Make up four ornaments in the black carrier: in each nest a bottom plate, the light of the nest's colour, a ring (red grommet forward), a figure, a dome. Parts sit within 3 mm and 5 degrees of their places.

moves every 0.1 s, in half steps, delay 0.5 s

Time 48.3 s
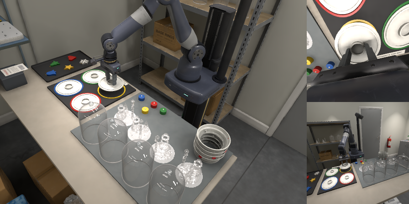C541 R458679486500600500427500568044e518562506

hold
hold
R504500499
hold
hold
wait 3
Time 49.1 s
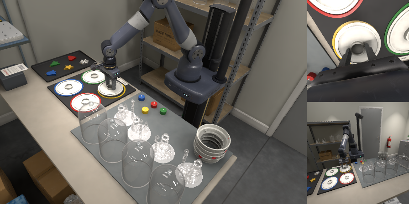C541 R457685487500600500427500568044e513566505

hold
R503500501
R506502500
R508504499
R506508500
R504510500
R503510501
R501506502
hold
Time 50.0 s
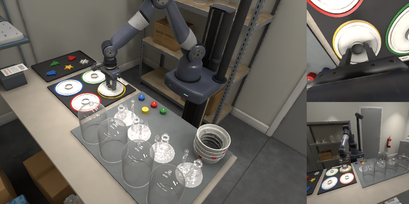C541 R458686486500600500427500568044e513566504

hold
R501498502
hold
hold
hold
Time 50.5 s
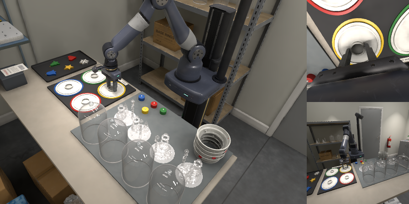C541 R459688486500600500427500568044e512566504

R500500500500500500516
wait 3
R503496501
R503484501
R504472499500500500490
R521464492
R544462485
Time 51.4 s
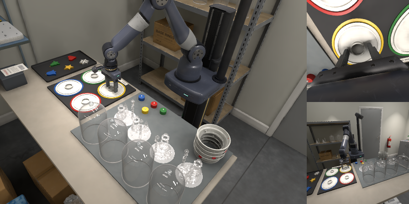C541 R459688486500600500427500568060e512566504

R572468476
R597478467
R607486461
R609494460
R604502464499502498500
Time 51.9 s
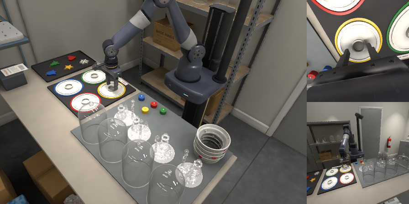C541 R461683486500600500427500568050e516563504

R593510469
R566520477
R540524487
R518518495
hold
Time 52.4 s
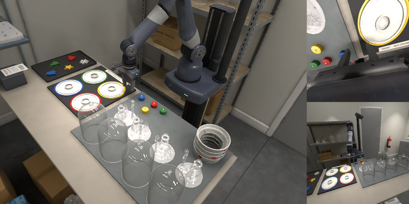C541 R486677477499600500427499568050e533554503

hold
hold
hold
hold
R500504500
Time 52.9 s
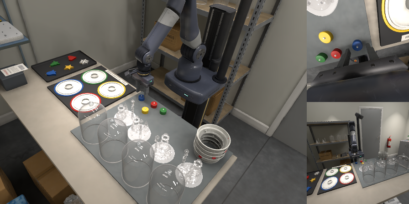C541 R501682472500600500427500569050e538553500

R502508499
R503510501
R501512502
R501512502
R500510500
R500510500
R501510502
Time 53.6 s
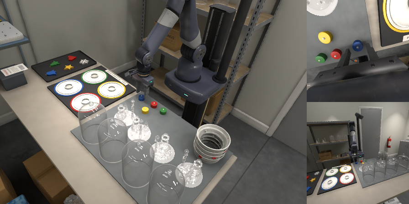C541 R501683472500600500427500569050e538554499

R501506502
hold
hold
hold
R501500502500500500460
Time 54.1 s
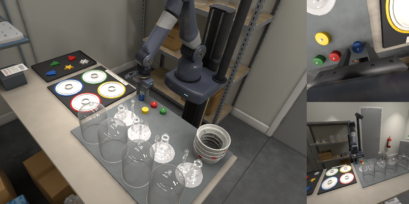C541 R501686472500600500427500569050e535555497

R501500502500500500460
R500500500500500500460
R500498500500500500465
hold
hold
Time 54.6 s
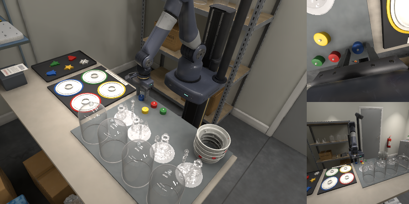C541 R502687472500600500427500569044e535555497

R501490502
R501470502
R486458503498500501500
R464456505497500503500
R433462511497500503500
R403470516496500506500
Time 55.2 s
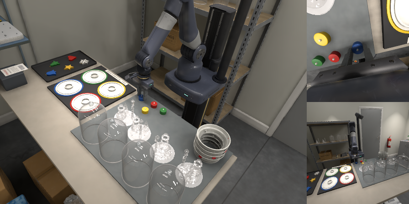C541 R502687472500600500427500569033e535555497

R385480518494500507500
R377486519494500507500
R377492519494500507500
R379496519494500507500
R377496519495500508500
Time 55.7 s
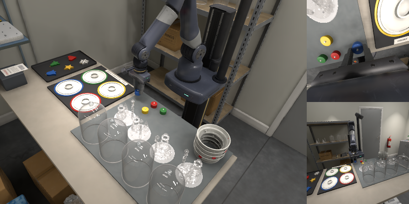C541 R494677473499600498427500569033e538553502

R378496517495500508500
R380498516494502507500
R379500519492502507500
R377502519493500509500
R379504519495500508500
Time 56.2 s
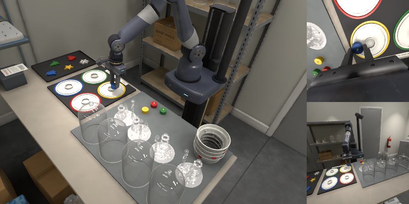C541 R461674477494600492427501568033e523559504

R384508517494500507500
R390516514494500507500
R411522513494500507500
R443528509496500506500
R474520504
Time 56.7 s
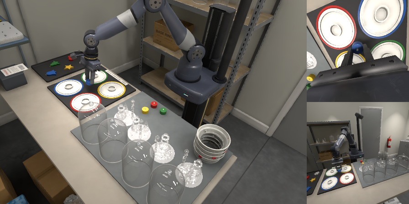C541 R427674481488598486427500569033e505573507

R491508499
hold
hold
hold
hold
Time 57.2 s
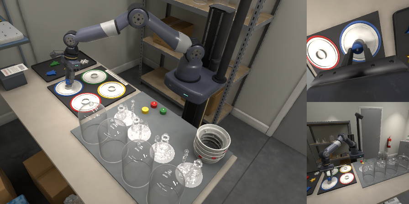C541 R401679485483597482427500569033e489593509

R503498501
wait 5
R504500500
R504504500
R503508501
R503508503
R507502506
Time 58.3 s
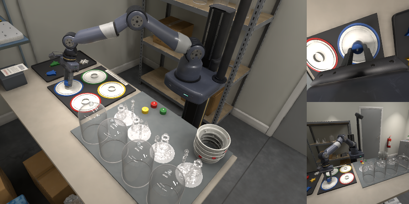C541 R400680485482597482427500569033e488594509

R508500505501500497500
R505500502511500489500
R500504500519500482500
R499506498521500481500
R499506498521500481500
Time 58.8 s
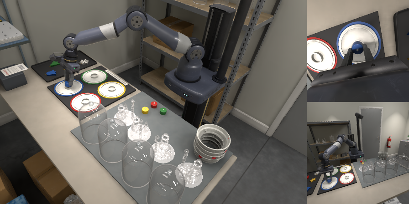C541 R400682485483597482427500569033e488595509

R499504498516500485500
R501508497508500493500
R502506499
hold
hold
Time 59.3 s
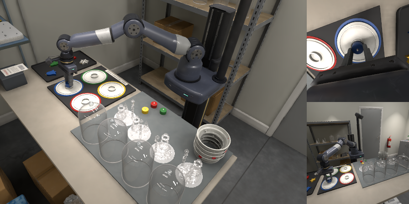C541 R400683485495600494427500569033e485603506

R502500499500500500517
hold
hold
hold
hold
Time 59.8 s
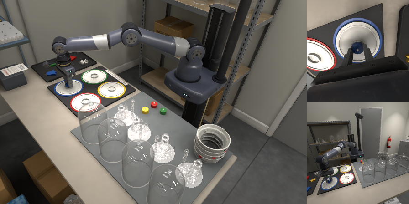C541 R400685485500600500427500568033e482613503

R501484502
R501464502
R516452498
R541452489
R569460480
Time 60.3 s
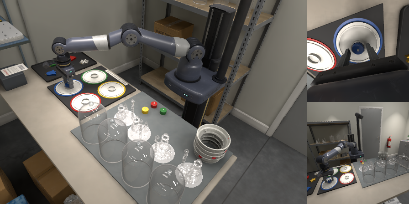C541 R400685485500600500427500568050e482614503

R592474473
R610482468
R618490467
R624496465
R626498465
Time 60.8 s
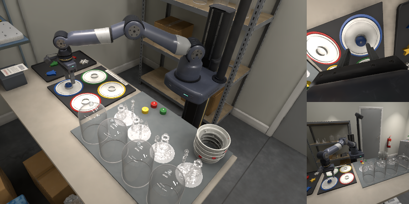C541 R406676483500600500427500568050e485604503

R626500465
R626502465
R626502465
R626500465
R624500465
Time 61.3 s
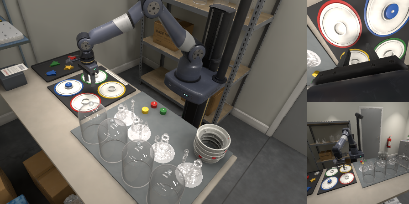C541 R436673474499600500427499569050e504575500

R626502465
R623502463
R623502463
R623504463
R623508463497500499500
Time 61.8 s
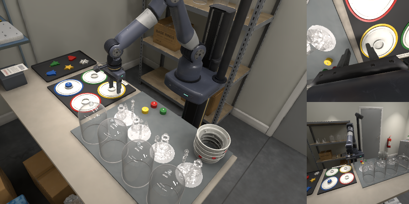C541 R470673465499600501427499569050e524561497

R619512465
R617518466
R600524470
R567530481
R536528488
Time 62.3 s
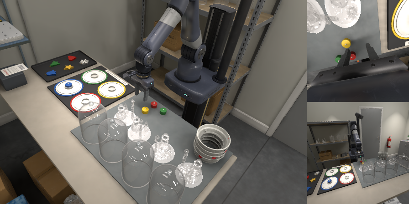C541 R507675454499600500427499569050e544552496

R513516495
hold
R498500501
hold
hold
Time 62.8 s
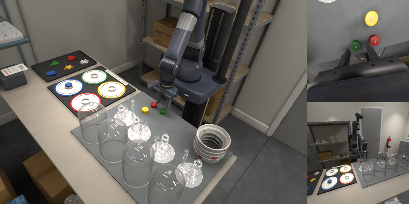C541 R529681449499600500427499569050e551552492

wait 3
R498500501
hold
R499500503
R499500503
hold
hold
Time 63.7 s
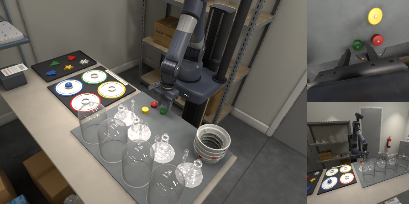C541 R530682448500600500427500569050e551553490

R501504502
R503510503
R503512503
R501510502
R499510503
R501510502
R501510502
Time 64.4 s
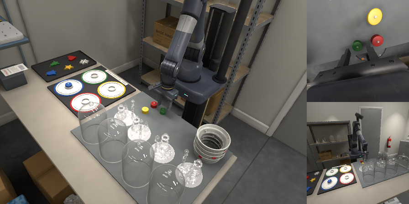C541 R530682448500600500427500569050e551553489

R501510502
hold
hold
hold
R498500501500500500460
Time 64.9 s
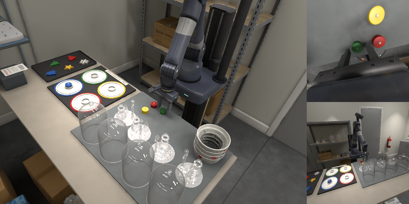C541 R530686448500600500427500569050e549555486

R498500501500500500460
R501498502500500500460
R501498502500500500464
hold
hold
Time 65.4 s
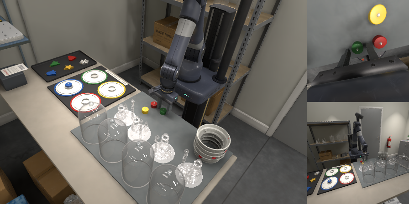C541 R530687448500600500427500569044e549555485

R499494503
R501476502
R493458505
R475444518498500501500
R449444535497500503500
R422456554495500504500
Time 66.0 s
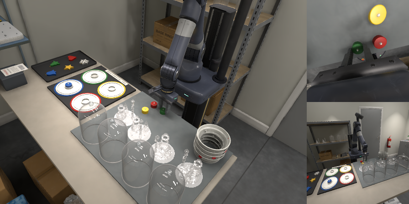C541 R530687448500600500427500569033e549555485

R402470568496500506500
R393482573496500506500
R391492574496500506500
R391498574497500508500
R391500574497500508500
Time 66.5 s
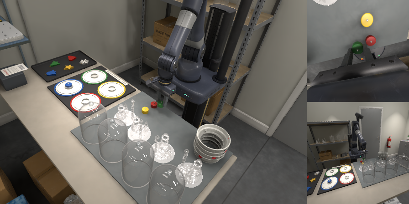C541 R524676452499600498427500569033e552551496

R390502576494500507500
R392504576494500507500
R393504573497500508500
R391504574496500506500
R391504574496500506500
